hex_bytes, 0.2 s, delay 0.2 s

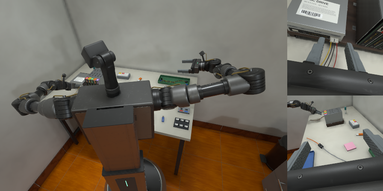R 234 556 929, -89 19 41, 41 -7 91, 110. L -668 814 1118, 26 58 77, 95 0 -32, 43. Base. Camera 910, -4 66 75, 100 6 0

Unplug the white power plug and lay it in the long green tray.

8008008008008008000007D280D8BA8008008009BC800800800
